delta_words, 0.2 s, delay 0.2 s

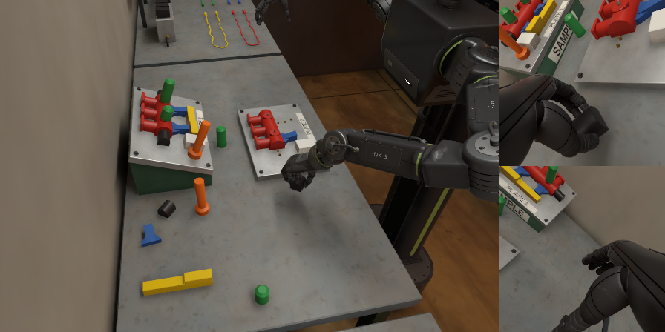R 82 472 1211, 0 100 0, -99 0 -17, 81, tips 13 -10 103, 18 89 104, 3 90 105, -11 90 102, -24 88 86. L 133 692 682, 2 100 -1, 87 -2 -49, 26, tips 12 -20 104, 20 -59 105, 5 -59 105, -8 -35 47, -18 -34 43. Base. Camera 749, 0 68 73, 100 0 0

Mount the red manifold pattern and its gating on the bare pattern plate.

R right 0 tipaway 0t500500500 L left 31 up 28 away 110 ccw 29 tipleft 1 close 15t502483495i499510498m500509497r500500500l501501501
